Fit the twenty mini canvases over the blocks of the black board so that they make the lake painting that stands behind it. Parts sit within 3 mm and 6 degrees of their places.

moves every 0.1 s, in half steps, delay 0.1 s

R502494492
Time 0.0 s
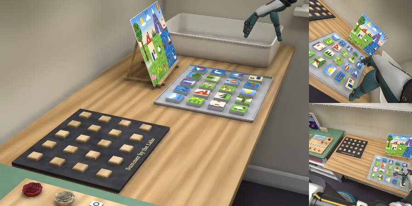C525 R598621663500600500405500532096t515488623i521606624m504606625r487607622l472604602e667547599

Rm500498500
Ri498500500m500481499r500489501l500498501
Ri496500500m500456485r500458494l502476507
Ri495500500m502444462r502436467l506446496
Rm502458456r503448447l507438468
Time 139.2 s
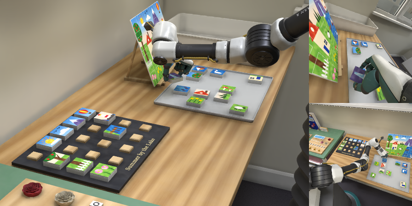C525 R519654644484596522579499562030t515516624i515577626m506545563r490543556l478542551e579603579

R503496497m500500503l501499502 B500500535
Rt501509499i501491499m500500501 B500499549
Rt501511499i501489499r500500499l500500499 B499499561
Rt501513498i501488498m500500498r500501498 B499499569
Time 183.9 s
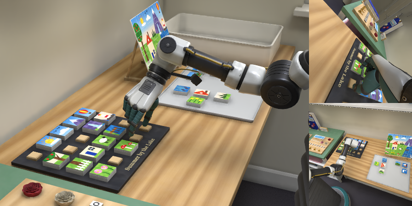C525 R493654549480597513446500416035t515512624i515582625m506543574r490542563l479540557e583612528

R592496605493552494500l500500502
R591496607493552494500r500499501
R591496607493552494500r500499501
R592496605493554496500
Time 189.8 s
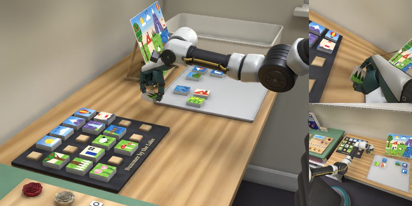C525 R500654603501600500426501568030t515516624i515577625m507545565r490542557l478541552e581604537

Ri501489499
hold
Ri501490499m500500499r500501499
Rt500509499i500491499
Rt500507499i500493499
R502496499t500506499m500500501r500499501l501500501
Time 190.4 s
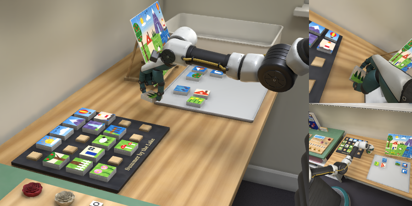C525 R500654603501600500426501568029t516516624i515577626m507545563r490543556l478541551e581604537

R504496499i501494499m500500502r500499502
Rt500505499i501495499m500499503r500499503l501499502
Rt500506499i501494499
Rt500509499i501492499r500500501
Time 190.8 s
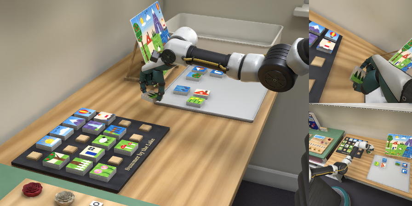C525 R500654603501600500426501568030t515516624i515577625m507545565r490542558l479541552e581604537

Rt500513499i501488499m500500499r500500499l500500499
Rt500514498i501487498m500501498r500501498l500501499 B500500501
Rl500501498 B500501509
Rt501511499i501489498m500501498r500501498 B500501524
Rt501509499i501490499 B500502542
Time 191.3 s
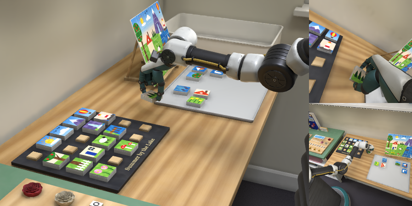C525 R499654602501600500426501567029t515517624i515576625m507545564r490543557l478541552e580604536

Rt501508499i501492499 B500503556
Rt501508499 B500503565
Rt501507499i501493499m500500501r500500501l500500501 B499503568
B499503566
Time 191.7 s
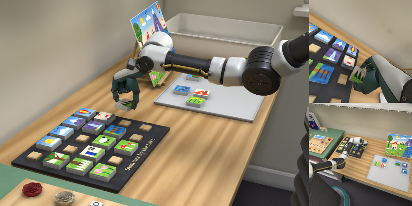C525 R476654582501600500417501555030t515516624i515577625m507545563r490543556l478541551e567604529

Rt500507499m500499502 B500503560
Rt500509499i501492499 B500503547
Rt500510499i501490499m500500499 B500502533
Rt500511499r499500499l500500499 B500501516
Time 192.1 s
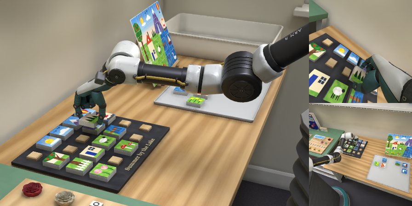C525 R454654555501600500408501540030t515516624i515577625m507544565r490543557l478542552e553604519

hold
Rt500510499
Rt501509499i501491499
Rt501508499i501492499
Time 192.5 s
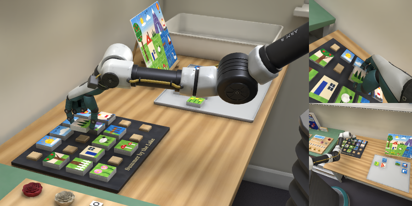C525 R451654550501600500407501537029t515516624i515577626m507545563r490543556l478542551e551604517

Rt501507499
Rt500507499m500500501r500500501l501500501
Ri500493499
Rt500508499i500492499
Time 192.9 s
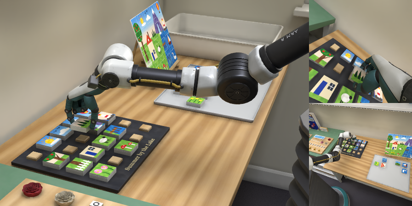C525 R451654550501600500407501537030t515516624i515577626m507545563r489543556l478542551e550604517

hold
Ri501492499
hold
hold
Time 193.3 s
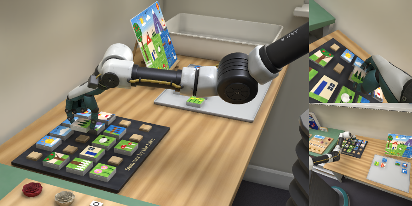C525 R451654550501600500407501537030t515516624i514577625m507545564r490543557l478542552e551604517

hold
hold
R500510498
R500522500502498500500
R500528498
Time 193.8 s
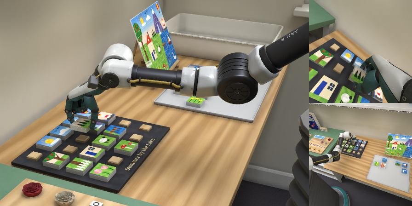C525 R451654551501600500407501537030t515516624i515577625m507545564r490543557l478542552e550604516

R500526498
R503526497
R504524499t500506499i501494499
R504516499t500502500i500498500
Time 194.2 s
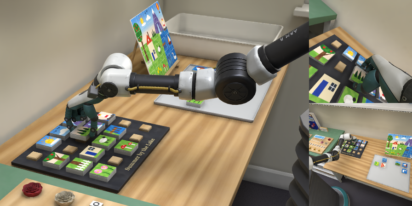C525 R451661550501600500407500537030t515516624i515577625m507545564r490543557l478542552e549604515

R502508499t500499500i500501500
Rt500497500i500503500
hold
hold
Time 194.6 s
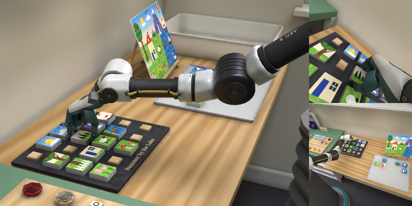C525 R451664551501600501407500537032t515514624i515578625m507545564r490543557l478542552e548603514

hold
hold
R502486499t500499500
R502476499
R502464499i500501500m500500502r500499501l500499501
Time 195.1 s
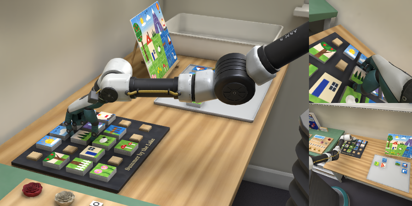C525 R451663551501600501407500537034t515513624i515580625m507545564r490543557l478542552e548603514

R506460499t500499500i500502500m500499505r500498504l500498504
R520460511500508500500m500500506r500500504l500500503
R538466528500520500500m500500506r500500504l500500503
R565478547500534500500m500499505r500501503l500500503
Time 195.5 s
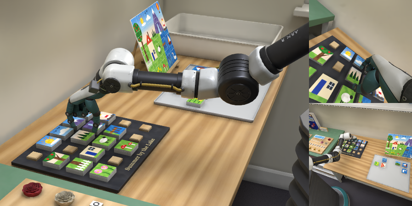C525 R453656552500600501408500540036t515512624i515581625m507544569r490542561l478540555e551605517

R587488565500544500500r500500502l500500502
R604496579500552500500m500499502r500500502
R613496587500558502500l501500501
R616496588500562500500
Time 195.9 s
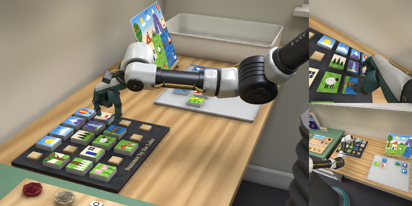C525 R471654567500600501426500567035t515512624i515581625m507543574r490542564l478540558e565609527

R616496588500562500500r500499501
R616496588500562500500l500499501
R616498590500562500500r500499501
R616496590498564500500r500499501
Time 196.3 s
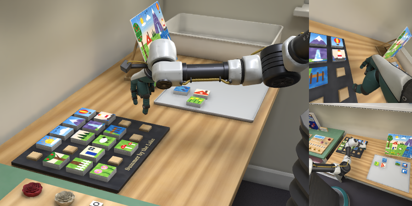C525 R494654585500600501461499592035t515512624i515581625m507543574r490541565l478540559e582605543

R618496591498564500500l501500501
R618496591500564500500
R616498588500562498500
R610502582500558498500
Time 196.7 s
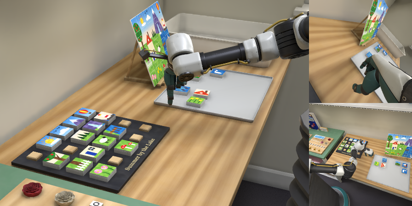C525 R517655604500600500504500600035t515512624i515581625m507543574r490540566l479539560e594591557

R597510573500552500500
R577518556500540500500
R556520540500530500500
R532514520500518498500
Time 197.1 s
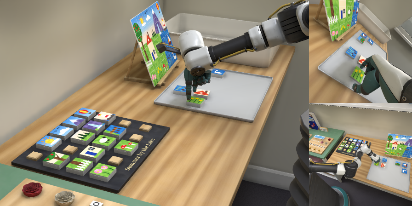C525 R535658619500600500536501593035t515512624i515582625m507543574r490540566l479539560e597581562

R515506506
hold
hold
hold
